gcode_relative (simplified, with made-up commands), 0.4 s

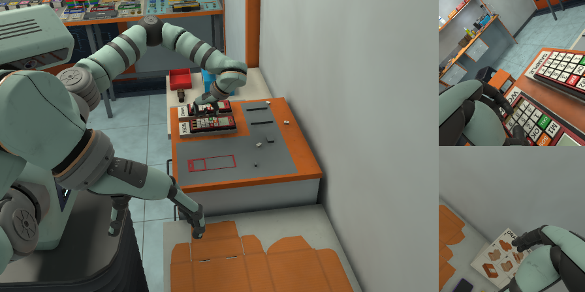R 364 -375 1307, 0 0 -100, 100 0 0, 81, tips 13 -10 103, 18 89 104, 3 90 105. L 402 387 971, 1 9 -100, 99 -14 0, 11, tips 15 -23 91, 15 -56 92, 5 -37 61. Base. Camera 447 -695 1666, 0 80 -60, 100 -2 -4

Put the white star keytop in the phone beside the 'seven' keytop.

T2 G91 G1 X57.7 Y40.7 Z2.0 A-0.6 B0.3 C-33.6 S11.5
T2 M100 (middle) 0.0 0.1 1.1
